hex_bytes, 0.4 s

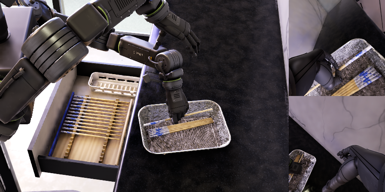R 89 703 864, -1 100 0, 99 1 -12, 81, tips 13 -10 103, 18 89 104, 3 90 105, -11 90 102, -24 88 86. L 109 1080 949, 0 100 2, -32 -2 95, 0, tips 15 -32 90, 16 -46 92, 6 -37 54, -8 -35 48, -18 -35 43. Base. Camera 1362, 1 71 70, 100 -1 0

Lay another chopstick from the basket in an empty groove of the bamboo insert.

8047FC7FE800800800000800800800800800800800800800800800800800800800BE0B518057EB7F8958FFF800800800800800800800800800800800800800800800800800800
